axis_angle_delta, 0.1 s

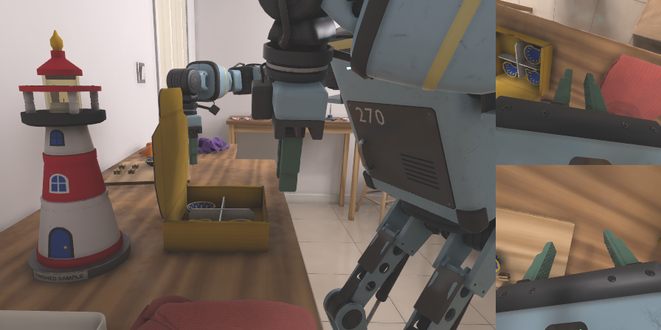R 506 -322 80, 0 1 -100, -24 97 1, 76. L 475 242 178, -8 -25 -96, 32 91 -26, 20. Base. Camera 651 587 287, -33 -91 -25, -94 34 1

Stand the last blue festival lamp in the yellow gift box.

right position: 1.7 -4.4 0.2; rotation: -0.04 -0.02 1.00 9.2
base: 0.0 0.0 0.0
